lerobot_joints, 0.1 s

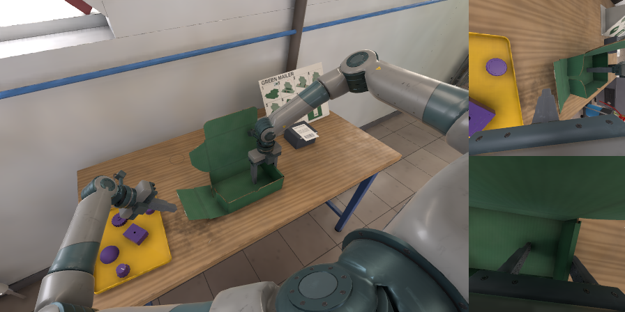R joints 90 14 -124 89 -91 58 -104, 596 -62 16, 0 -3 -100, -1 -100 3, 83. L joints 44 54 -49 82 102 -77 13, 599 338 72, -1 -62 -79, -1 -79 62, 0. Torso joints 768. Base. Camera 91 336 762, 64 -33 -70, -48 -88 -3
{"right_j1.pos": 89.6, "right_j2.pos": 14.3, "right_j3.pos": -123.6, "right_j4.pos": 89.4, "right_j5.pos": -90.6, "right_j6.pos": 57.7, "right_j7.pos": -103.8, "right_grip.pos": 65, "left_j1.pos": 44.0, "left_j2.pos": 54.5, "left_j3.pos": -48.7, "left_j4.pos": 81.8, "left_j5.pos": 102.3, "left_j6.pos": -77.4, "left_j7.pos": 12.5, "left_grip.pos": 0, "t1.pos": 767.9, "forward.pos": 0.0, "left.pos": 0.0, "turn_left.pos": 0.0}

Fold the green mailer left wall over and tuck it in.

{"right_j1.pos": 88.9, "right_j2.pos": 12.9, "right_j3.pos": -124.4, "right_j4.pos": 88.0, "right_j5.pos": -90.9, "right_j6.pos": 58.4, "right_j7.pos": -103.4, "right_grip.pos": 66, "left_j1.pos": 44.3, "left_j2.pos": 54.3, "left_j3.pos": -48.7, "left_j4.pos": 81.5, "left_j5.pos": 102.3, "left_j6.pos": -77.7, "left_j7.pos": 12.5, "left_grip.pos": 0, "t1.pos": 766.9, "forward.pos": 0.0, "left.pos": 0.2, "turn_left.pos": 0.0}
